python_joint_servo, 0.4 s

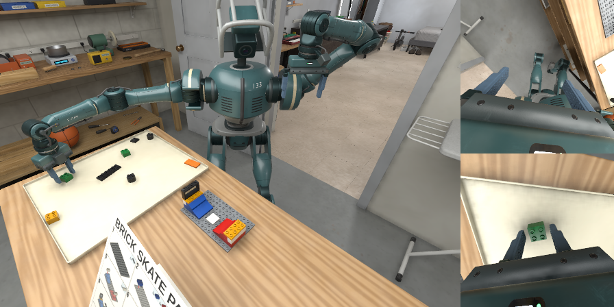R joints 82 79 -80 49 -92 91 82, 373 -697 26, -1 1 -100, -93 38 1, 50. L joints -18 135 63 110 -37 101 -122, 296 192 321, 0 0 -100, 0 -100 0, 110. Torso joints 264. Base. Camera 1036 -52 626, -80 0 -60, 0 100 0
right.servo_j([1.435, 1.382, -1.400, 0.854, -1.614, 1.596, 1.429])
right.gripper.move(0.050)
left.servo_j([-0.321, 2.364, 1.094, 1.923, -0.639, 1.758, -2.123])
left.gripper.move(0.110)
torso.move(0.264)
base.move(0.000, 0.000, 0.000)

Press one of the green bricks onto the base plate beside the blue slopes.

right.servo_j([1.432, 1.381, -1.401, 0.852, -1.612, 1.593, 1.428])
right.gripper.move(0.010)
